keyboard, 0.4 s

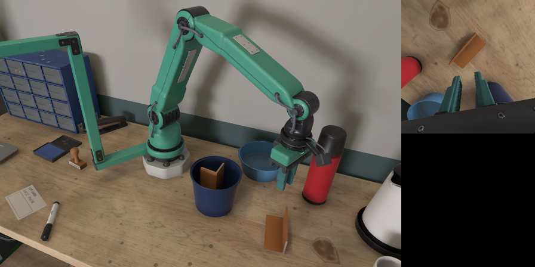R 222 515 556, 0 100 0, -75 0 -66, 23. Camera 712, 1 55 83, 100 -1 0

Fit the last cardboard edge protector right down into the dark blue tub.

> d4 f19 s22 e16 z6
